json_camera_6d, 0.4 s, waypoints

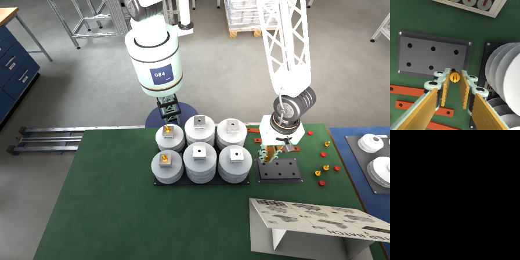R 309 116 840, 6 58 81, -100 3 5, 21. Base. Camera 852, -6 -57 -82
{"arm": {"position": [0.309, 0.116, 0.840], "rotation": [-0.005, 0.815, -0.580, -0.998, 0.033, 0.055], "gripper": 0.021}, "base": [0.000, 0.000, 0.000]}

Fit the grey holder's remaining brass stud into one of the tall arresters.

{"arm": {"position": [0.222, 0.052, 0.735], "rotation": [-0.005, 0.821, -0.572, -0.998, 0.029, 0.050], "gripper": 0.000}, "base": [0.000, 0.000, 0.000]}
